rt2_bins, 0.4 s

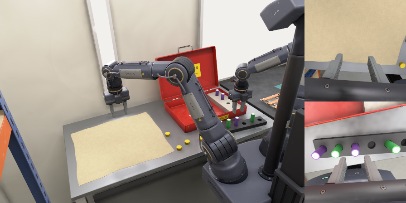R 305 -95 123, 0 0 -100, -11 -99 0, 36. L 422 515 225, 0 0 -100, -1 -100 0, 50. Base. Camera -533 676 826, 82 -28 -50, -37 -93 -8

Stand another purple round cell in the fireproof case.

0 129 128 104 128 128 128 172 128 128 128 128 128 128 138 128 128 128
